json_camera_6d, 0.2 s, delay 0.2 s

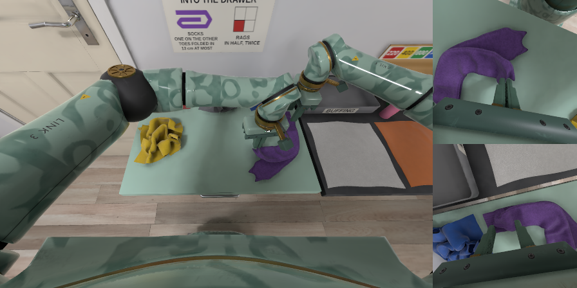R 270 -111 581, 1 50 87, 1 87 -50, 42. L 132 0 530, 1 51 86, -99 10 -5, 2. Base. Head 0 60. Camera 1272, 0 -50 -87
{"right": {"position": [0.270, -0.111, 0.581], "rotation": [1.000, -0.013, -0.003, 0.010, 0.867, -0.499], "gripper": 0.042}, "left": {"position": [0.132, 0.000, 0.530], "rotation": [0.114, 0.856, -0.505, -0.993, 0.103, -0.049], "gripper": 0.002}, "base": [0.000, 0.000, 0.000], "head": [-0.001, 1.052]}

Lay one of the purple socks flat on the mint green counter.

{"right": {"position": [0.270, -0.111, 0.581], "rotation": [1.000, -0.013, -0.003, 0.010, 0.867, -0.499], "gripper": 0.042}, "left": {"position": [0.128, 0.023, 0.515], "rotation": [0.264, 0.832, -0.488, -0.964, 0.232, -0.127], "gripper": 0.000}, "base": [0.000, 0.000, 0.000], "head": [-0.001, 1.053]}
